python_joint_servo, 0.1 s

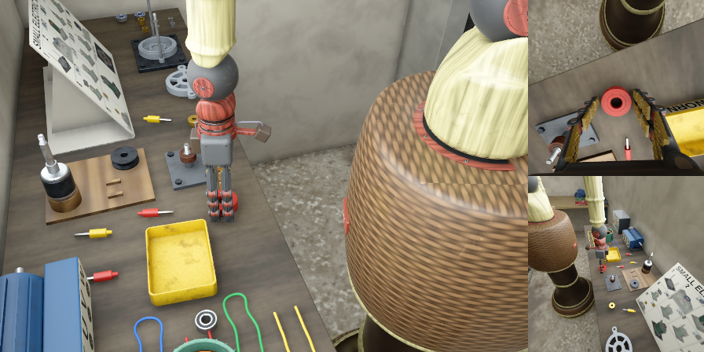R joints 17 30 41 105 -2 3 -18, 424 -119 21, 1 -1 -100, -5 100 -1, 71. Torso joints 353. Camera 309 561 699, 4 -74 -67, -100 -4 -1
arm.servo_j([0.295, 0.527, 0.714, 1.836, -0.042, 0.053, -0.306])
arm.gripper.move(0.071)
torso.move(0.353)

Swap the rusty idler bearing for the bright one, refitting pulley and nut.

arm.servo_j([0.294, 0.512, 0.709, 1.847, -0.041, 0.063, -0.307])
